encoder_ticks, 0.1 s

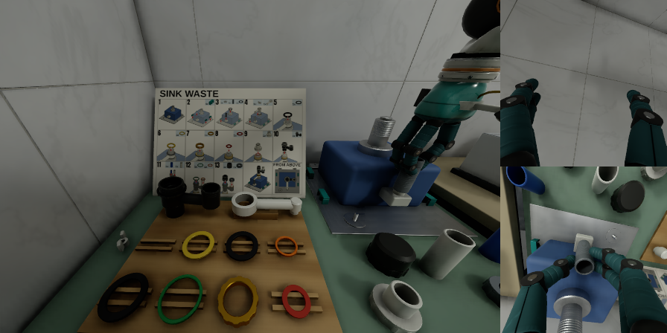R joints 62 119 -76 127 94 -52 -50, 298 -464 128, 4 0 -100, 24 97 0, 17, tips 0 -18 145, 12 16 147, -12 16 146. L joints 164 -17 43 59 98 103 -166, 357 34 901, 91 40 -10, 0 -22 -97, 126, tips 0 75 145, 12 -74 147, -12 -74 147. Torso joints 447. Base. Head -27 29. Camera 186 -42 282, 78 -40 -48, -46 -89 0
2759,3403,1187,3496,3119,1452,1479,17,0,-18,145,12,16,147,-12,16,146,3918,1853,2538,2714,3164,3226,158,126,0,75,145,12,-74,147,-12,-74,147,447,0,0,2048,1739,2373

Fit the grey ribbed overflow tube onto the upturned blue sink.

2752,3395,1183,3494,3108,1461,1486,3,0,-5,140,12,4,143,-12,8,143,3918,1853,2538,2714,3164,3226,158,126,0,75,145,12,-74,147,-12,-74,147,447,0,0,2048,1739,2373
